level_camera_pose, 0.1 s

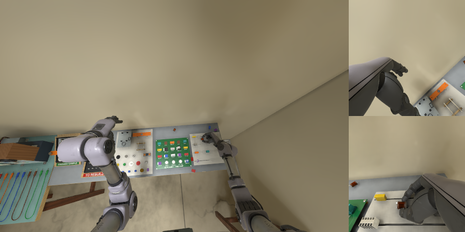R 231 905 233, -64 77 2, 18 12 98, 6, tips 15 32 125, 22 61 126, 5 44 75, -11 40 66, -27 38 59. L -290 556 178, -7 100 6, -5 6 -100, 96, tips 15 12 123, 26 -105 124, 5 -106 125, -16 -106 122, -40 -102 103. Base. Head -6 64. Camera 930, 0 90 43, 100 0 0
R558726308436577502518512598006t500500500i500500500m500500500r500500500l500500500 L428639295493600506495506400096t500500500i500500500m500500500r500500500l500500500 B500500500 E500500

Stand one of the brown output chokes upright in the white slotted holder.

R558726308436577502518512598000t501508497i500492497m500500497r500500498l500500498
